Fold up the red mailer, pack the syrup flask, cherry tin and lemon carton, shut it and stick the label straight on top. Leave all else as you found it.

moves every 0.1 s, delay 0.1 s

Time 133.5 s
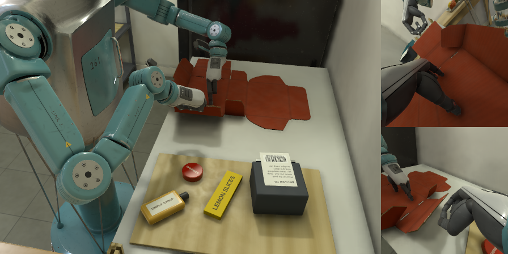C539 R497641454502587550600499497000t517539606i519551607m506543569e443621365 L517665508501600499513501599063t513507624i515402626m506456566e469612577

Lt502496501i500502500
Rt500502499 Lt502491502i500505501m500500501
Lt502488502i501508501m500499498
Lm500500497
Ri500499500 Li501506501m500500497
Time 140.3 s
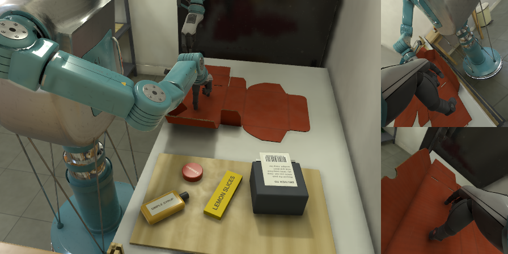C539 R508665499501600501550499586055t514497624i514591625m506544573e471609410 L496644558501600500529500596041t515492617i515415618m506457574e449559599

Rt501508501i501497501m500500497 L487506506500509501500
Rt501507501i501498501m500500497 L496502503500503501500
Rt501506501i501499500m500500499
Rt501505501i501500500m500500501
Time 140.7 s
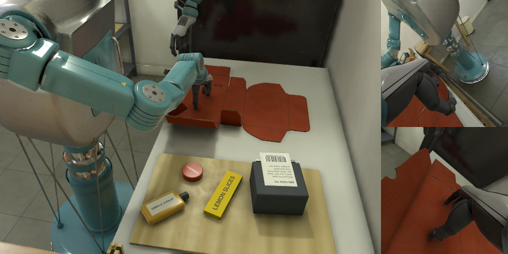C539 R508665499501600501550499586055t514497624i514591626m506544568e471609410 L487647561500600499548501588041t515492617i515415618m506457574e448558599

Rt501506501i501499500 L502501500
hold
Rt501505501i501500501m500500501 L503506500
Rm500500502 L505514498500501500500
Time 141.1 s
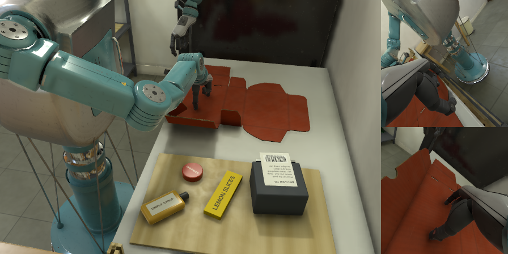C539 R508665499501600501550499586055t514497624i514591625m506544569e471609410 L487647561500600499548501588041t515492617i515415618m506457574e448558599

Ri501501500 L506522498500502500500
Rt501506501i501499500 L505526499
Rt501511501i501495500m500500499 L504527499500501500500
Rt502513501i502492501m500500497 L504525499500502500500
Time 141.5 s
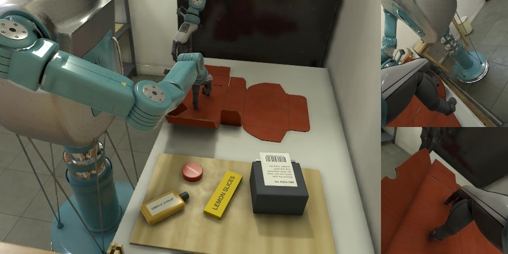C539 R508665499501600501550499586055t514497624i514591625m506544571e471609410 L489655560500600499549501587041t515492617i515415618m506457574e450568599

Rt501511501i501495501 L508519499500499500500
Rt501509501i501496501m500500497 L516510499501495500500
Rt501507501i501498500 L522502498501492500500
L525495498500490500500
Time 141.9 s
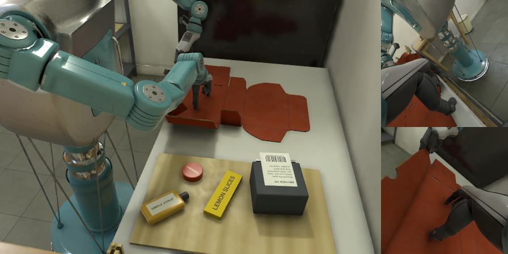C539 R508665499501600501550499586055t514497624i514591626m506544568e471609410 L492663560500600500548501588041t515492617i516414619m506457574e451579599

Rm500500501 L525491495500489500500
Rt501506501i501499501m500500502 L523489490500489500500
Rt501505501 L519488483500489500500i498501500
Ri501500501m500500502 L513487477500491500500i497499499
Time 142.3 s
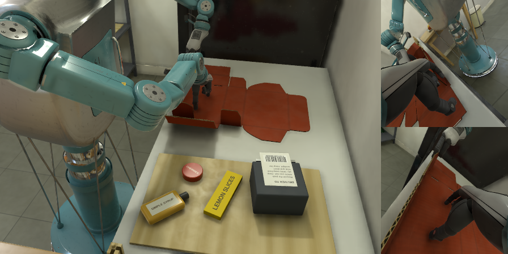C539 R508665499501600501550499586055t514497624i514591625m506544568e471609410 L501659557500600500534501594041t515492617i517416619m507457574e452584598

Ri501501500m500500502 L505486470499492500500i497496499m499499500
Rt501509501i501498500 L498489470500494500500i496495499
Rt502512501i502494500m500500498 L493493472i498496499
Rm500500497 L489498473500501500500i498496499
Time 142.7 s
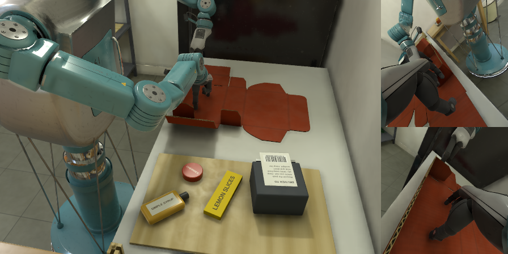C539 R508665499501600501550499586055t514497624i514591626m506544570e471609410 L504655548500600500524500597040t515492617i515417618m506456574e453584598

Rt501509501i501496501m500500497 L486503475500504500500
Rt501508501i501497501m500500498 L485508478499507500500i500498500
Rt501507501i501498501 L485511482499509501500
Rt501506501i501499500m500500501 L487513487500510501500i501499501
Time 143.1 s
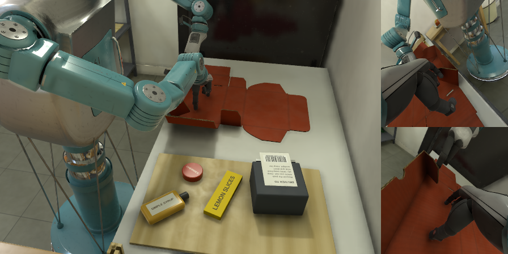C539 R508665499501600501550499586055t514497624i514591625m506544567e471609410 L499654537501600500527500596042t515492617i513414617m506456574e453586597

Rt501505501i501500500m500500503 L489512492500507500500
L490511495
Rm500500503 L493509498500501500500i501500500
Rt501505501
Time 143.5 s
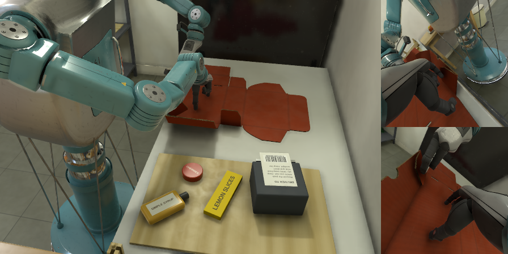C539 R508665499501600501550499586055t514497624i514591625m506544569e471609410 L492659531500600500538500593042t515492617i514414618m506456574e453591596

Ri501501500m500500502 L506497501t500495492i501506492
L517486504500498501500t501490489i501511490
Rt501504500 L527476507500497500500t501494500i501507500m500501499
Rm500500501 L533469510500496500500t501487498i502512497m500500497
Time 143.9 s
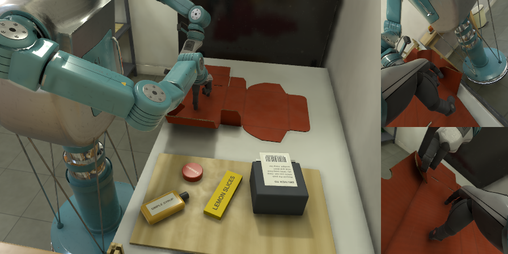C539 R508665499501600501550499586055t514497624i514592625m506544571e471609410 L494657532500600500537500593033t515486611i515421611m506456574e454591596

L537467513500496500500t501481495i503518493
Rt501504501 L541468515499495500500t501480491i503519489m500500497
L546480514497494501500t500507497i499492499m500500503
L552498511495495502500t500514500m500500502
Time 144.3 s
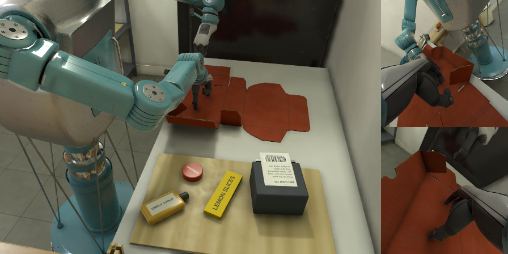C539 R508665499501600500550499586055t514498624i514592625m506544572e471609410 L509644537500600499531501595005t516468607i518439605m506456571e459593593

L555512507494495502500m500500502
Rm500500501 L555518505494495501500m500500501
L547525504495496501500
L535535502497498501500
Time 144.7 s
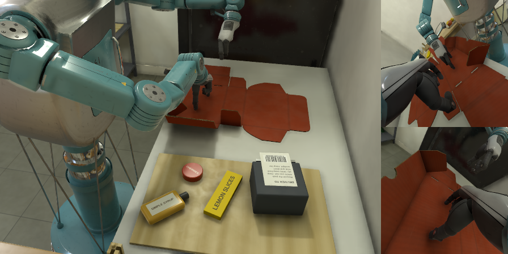C539 R508665499501600501550499586055t514497624i514591625m506544573e471609410 L532645540498599490524511597026t516481607i516425608m506456573e474602580

L522540501499499500500
L513539500
L507529501
L504514501
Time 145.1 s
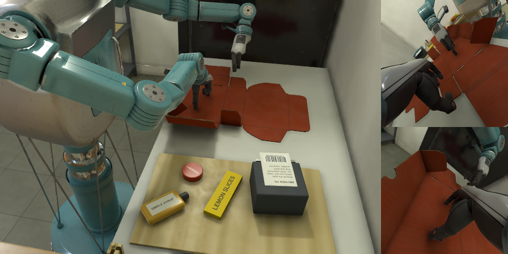C539 R508665499501600501550499586055t514497624i514591625m506544573e471609410 L542658540496599486522515596026t516482607i516425608m506456574e484606567

hold
hold
hold
hold
L502502501
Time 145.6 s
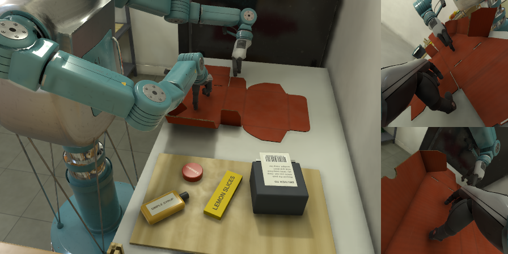C539 R508665499501600501550499586055t514497624i514591625m506544573e471609410 L543663540497599486522514597026t516482607i516425608m506456574e485606565

L502503501
hold
hold
hold
L501507500
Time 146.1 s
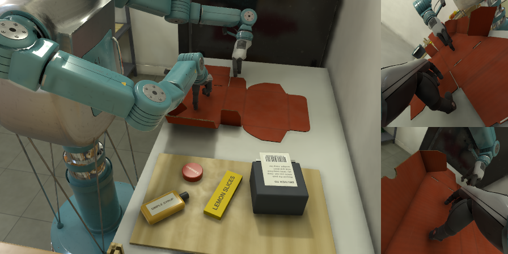C539 R508665499501600501550499586055t514497624i514591625m506544573e471609410 L543664540497599487522514597026t516482607i516425608m506456574e486606564

L501514499
L501515498
L501511498
L500506495
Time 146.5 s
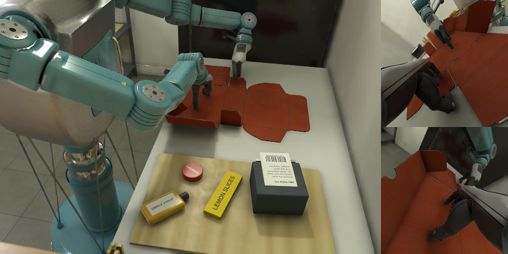C539 R508665499501600501550499586055t514497624i514592625m506544573e471609410 L543668540497599486522514597026t516482607i516425608m506456574e486607562

L499503492
L498502490
L498501490
L499498492498500501500
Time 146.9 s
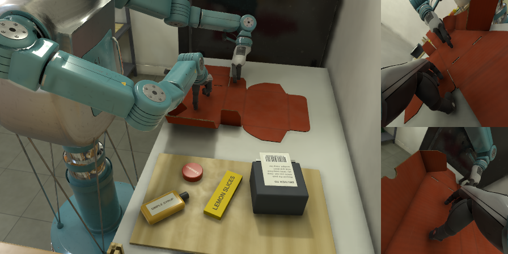C539 R508665499501600501550499586055t514497624i514592625m506544573e471609410 L543669537497599487522513597027t516482607i516425608m506456574e485609563

L499493493t500497499
L499487492t500495498e497496508
L499482489498500500500
L499479485497498501500t501493497
